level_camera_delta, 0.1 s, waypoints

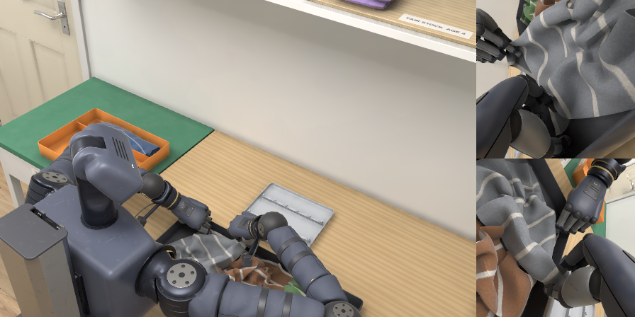R 72 1113 1014, 20 92 34, -84 -2 54, 0, tips 14 36 125, 17 50 125, 6 45 63, -10 43 55, -22 42 50. L -58 1164 1110, 31 87 39, -82 3 57, 23, tips 14 -20 125, 15 -73 126, 6 -44 74, -10 -40 66, -22 -39 59. Camera 1183, 3 62 78, 100 -5 0

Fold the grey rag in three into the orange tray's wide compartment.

R498500500501500500500t503519494i503484493m500500500r500500500l501500500 L499505500499500499499t501500500i500500500m500500500r500500500l500500499
